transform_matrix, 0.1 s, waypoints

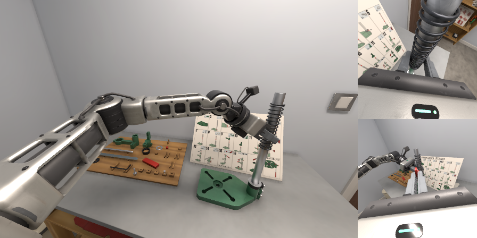R 411 -276 369, 60 80 -3, 80 -60 0, 5. L 545 -97 267, 37 -76 -53, -90 -44 0, 34. Base. Head 22 20. Camera 126 35 448, 87 36 -34, 38 -92 0
right matrix: 0.017 0.802 0.597 0.411 0.029 -0.597 0.802 -0.276 0.999 0.004 -0.034 0.369; gripper: 0.005
left matrix: 0.240 -0.896 0.374 0.545 -0.475 -0.445 -0.759 -0.097 0.847 0.005 -0.532 0.267; gripper: 0.034
base: 0.000 0.000 0.000
head: 0.391 0.351

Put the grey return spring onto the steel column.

right matrix: 0.025 0.802 0.597 0.411 0.038 -0.597 0.801 -0.276 0.999 0.003 -0.046 0.369; gripper: 0.000
left matrix: 0.240 -0.896 0.374 0.545 -0.475 -0.444 -0.760 -0.097 0.847 0.005 -0.532 0.197; gripper: 0.000
head: 0.386 0.351
